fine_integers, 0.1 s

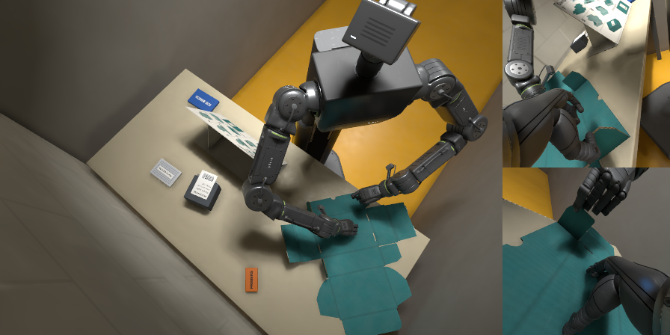R 384 -24 12, 2 4 -100, 4 100 4, 81, tips 12 -10 103, 18 89 104, 3 90 105, -10 90 102, -23 88 86. L 282 73 72, 0 -3 -100, -5 100 -3, 24, tips 13 -16 89, 13 -68 91, 5 -37 62, -8 -34 56, -18 -33 50. Base. Camera 524 -354 1264, -35 0 -94, 15 99 -6
38432,-2397,1242,652,31245,562,8060,1204,-1016,10331,1775,8913,10422,300,8957,10510,-1044,9018,10184,-2348,8813,8557,28228,7339,7222,710,-31354,433,2351,1268,-1619,8869,1287,-6803,9139,533,-3659,6212,-806,-3358,5572,-1795,-3286,5023,0,0,0

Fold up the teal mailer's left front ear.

38376,-2483,-112,647,31382,66,8060,1344,-578,10467,1772,8939,10435,45,9674,10546,-1037,8960,10173,-2341,8823,8573,28523,3785,6023,709,-31347,613,2556,1268,-1319,8969,1264,-6786,9132,535,-3660,6223,-806,-3359,5578,-1780,-3288,5033,5,-12,6
